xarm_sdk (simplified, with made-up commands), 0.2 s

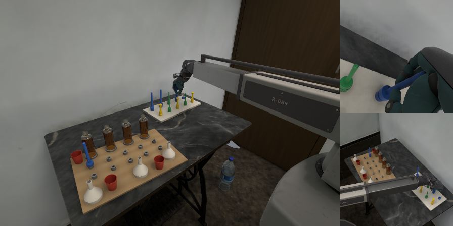R 931 -30 66, -7 4 -100, 100 -2 -7, 0, tips 18 37 103, 19 57 103, 7 32 71, -8 29 64, -17 31 56. Base. Camera 14 493 499, 78 -40 -48, -45 -89 1
arm.set_servo_cartesian([931.3, -29.7, 65.8, -176.2, -2.1, 88.9])
arm.set_gripper_position(0)
arm.move_thumb(17.8, 37.3, 103.2)
arm.move_index(19.1, 57.1, 103.3)
arm.move_middle(7.0, 32.1, 70.5)
arm.move_ring(-7.6, 29.0, 64.3)
arm.move_little(-17.0, 31.2, 56.4)
base.move(0.0, 0.0, 0.0)

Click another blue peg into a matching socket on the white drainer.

arm.set_servo_cartesian([930.9, -30.2, 62.3, -176.1, -2.1, 89.0])
arm.move_thumb(18.0, 40.2, 102.0)
arm.move_index(20.5, 52.2, 101.1)
arm.move_middle(6.9, 31.8, 71.0)
arm.move_ring(-7.8, 29.2, 63.3)
arm.move_little(-16.5, 31.3, 57.1)
